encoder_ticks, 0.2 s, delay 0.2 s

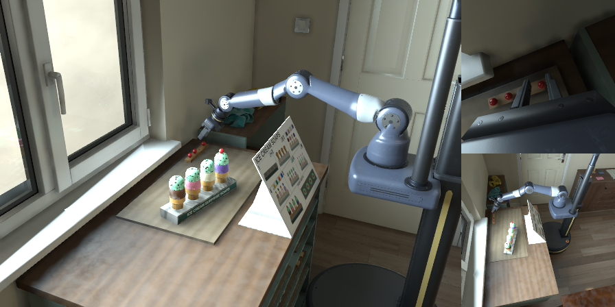R joints 5 85 23 1 37 -1, 859 -68 80, 57 -4 -82, -8 -100 0, 32. Torso joints 575. Base. Camera 26 1608 900, 34 -83 -44, -92 -39 2
2104,3014,2305,2054,2472,2042,32,575,0,0,2048

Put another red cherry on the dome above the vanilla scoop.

2106,3032,2298,2056,2460,2040,32,575,0,0,2048
